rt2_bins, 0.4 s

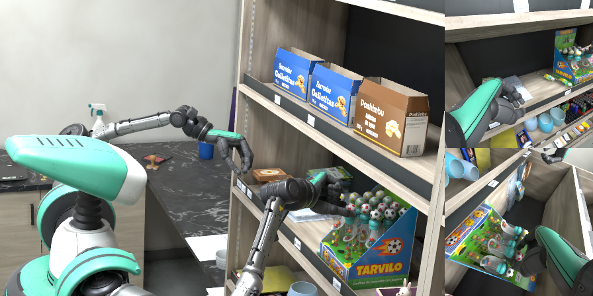R 566 -214 167, 92 -21 -33, 23 97 0, 9, tips 16 29 124, 16 62 126, 6 44 67, -10 41 60, -22 40 55. L 472 196 124, 20 -56 -81, -95 10 -30, 5, tips 15 -37 125, 21 -57 125, 4 -57 125, -13 -57 122, -28 -60 109. Base. Camera -201 -1465 745, 33 89 -30, 94 -33 5

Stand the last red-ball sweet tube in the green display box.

0 129 128 128 129 130 128 220 127 122 129 127 134 129 128 128 128 128 128 128 128 128 128 128 128 128 128 128 128 241 128 128 128 128 128 128 128 128 128 128 128 128 128 128 128 128 128 128
